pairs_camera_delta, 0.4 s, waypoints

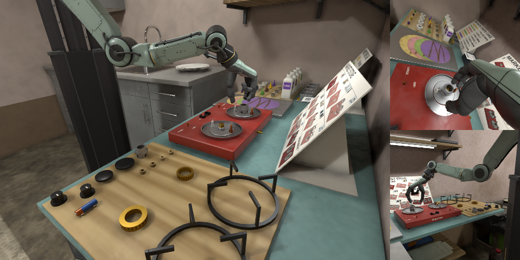R 188 -134 833, 5 89 45, 92 -21 33, 50, tips 20 22 148, 31 91 150, 8 91 150, -13 48 79. Base. Camera 373, -4 -90 -43

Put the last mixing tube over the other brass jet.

position x=-137 y=+53 z=-69 rotation rx=-0.7 ry=-3.8 rz=-1.5 grip=+1 thumb thumb_x=+0 thumb_y=+0 thumb_z=+0 index index_x=+0 index_y=+0 index_z=+0 middle middle_x=+0 middle_y=+0 middle_z=+0 ring ring_x=+0 ring_y=+0 ring_z=+0 | base forward=+0 left=+0 turn_left=+0.0
